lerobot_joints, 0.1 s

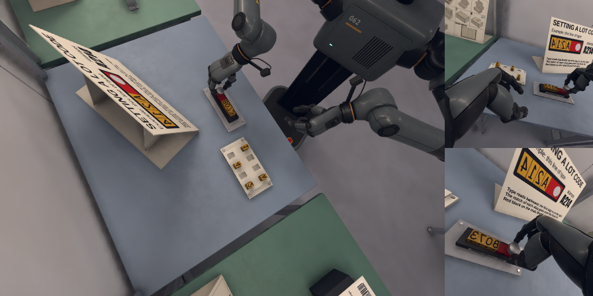R joints 113 96 -114 120 -112 69 -95, 508 -309 64, 1 -1 -100, 82 -58 1, 13, tips 17 25 123, 25 65 124, 6 44 74, -13 40 66. L joints 62 65 -50 122 -109 51 -88, 467 -45 122, -11 -72 -68, -99 1 14, 17, tips 16 -23 123, 26 -70 125, 6 -44 75, -13 -40 66. Torso joints 553. Base. Camera 879 -118 715, -29 -8 -95, -58 80 11
{"right_j1.pos": 113.4, "right_j2.pos": 96.2, "right_j3.pos": -113.6, "right_j4.pos": 120.0, "right_j5.pos": -112.0, "right_j6.pos": 69.4, "right_j7.pos": -94.8, "right_grip.pos": 13, "right_thumb_x.pos": 16.9, "right_thumb_y.pos": 25.4, "right_thumb_z.pos": 122.8, "right_index_x.pos": 25.2, "right_index_y.pos": 65.3, "right_index_z.pos": 124.4, "right_middle_x.pos": 5.6, "right_middle_y.pos": 44.0, "right_middle_z.pos": 73.8, "right_ring_x.pos": -13.1, "right_ring_y.pos": 40.3, "right_ring_z.pos": 65.8, "left_j1.pos": 61.6, "left_j2.pos": 65.0, "left_j3.pos": -50.2, "left_j4.pos": 122.1, "left_j5.pos": -109.5, "left_j6.pos": 51.1, "left_j7.pos": -87.6, "left_grip.pos": 17, "left_thumb_x.pos": 16.3, "left_thumb_y.pos": -23.4, "left_thumb_z.pos": 123.3, "left_index_x.pos": 25.6, "left_index_y.pos": -69.7, "left_index_z.pos": 125.0, "left_middle_x.pos": 5.6, "left_middle_y.pos": -43.6, "left_middle_z.pos": 74.5, "left_ring_x.pos": -13.1, "left_ring_y.pos": -40.1, "left_ring_z.pos": 66.4, "t1.pos": 552.7, "forward.pos": 0.0, "left.pos": 0.0, "turn_left.pos": 0.0}

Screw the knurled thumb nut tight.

{"right_j1.pos": 113.9, "right_j2.pos": 85.6, "right_j3.pos": -114.1, "right_j4.pos": 113.9, "right_j5.pos": -106.8, "right_j6.pos": 83.4, "right_j7.pos": -70.8, "right_grip.pos": 0, "right_thumb_x.pos": 18.1, "right_thumb_y.pos": 38.9, "right_thumb_z.pos": 119.2, "right_index_x.pos": 24.3, "right_index_y.pos": 52.5, "right_index_z.pos": 119.9, "right_middle_x.pos": 5.6, "right_middle_y.pos": 44.0, "right_middle_z.pos": 70.8, "right_ring_x.pos": -13.1, "right_ring_y.pos": 40.3, "right_ring_z.pos": 62.8, "left_j1.pos": 61.6, "left_j2.pos": 64.9, "left_j3.pos": -50.3, "left_j4.pos": 122.0, "left_j5.pos": -109.5, "left_j6.pos": 51.2, "left_j7.pos": -87.6, "left_grip.pos": 18, "left_thumb_x.pos": 16.4, "left_thumb_y.pos": -23.3, "left_thumb_z.pos": 123.4, "left_index_x.pos": 25.5, "left_index_y.pos": -69.7, "left_index_z.pos": 125.0, "left_middle_x.pos": 5.6, "left_middle_y.pos": -43.8, "left_middle_z.pos": 74.2, "left_ring_x.pos": -13.2, "left_ring_y.pos": -40.2, "left_ring_z.pos": 66.1, "t1.pos": 552.7, "forward.pos": 0.0, "left.pos": 0.0, "turn_left.pos": 0.0}
